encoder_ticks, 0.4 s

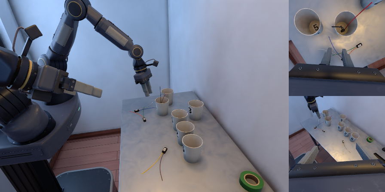R joints 36 -17 -6 120 40 63 63, 346 -311 332, 61 50 -62, 73 -66 18, 110. L joints -34 51 -35 93 26 35 139, 546 94 103, 19 -17 -97, -50 -86 5, 30. Torso joints 535. Camera 484 -724 511, 4 89 -46, 99 -10 -9
2462,1860,1981,3417,2507,2767,2767,110,1667,2625,1645,3104,2344,2451,3633,30,535

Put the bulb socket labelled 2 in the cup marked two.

2462,1859,1980,3417,2507,2768,2766,110,1653,2772,1575,2970,2319,2596,3777,30,535
